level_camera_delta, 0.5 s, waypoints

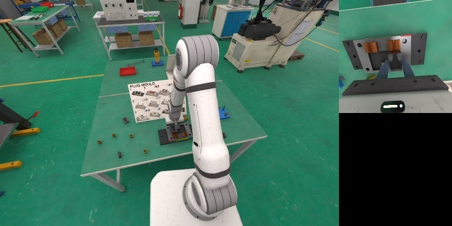R 31 719 471, 0 100 1, -98 0 -21, 36. Base. Camera 1601, 0 76 65, 100 0 0

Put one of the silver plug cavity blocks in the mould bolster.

R501520498500500500490
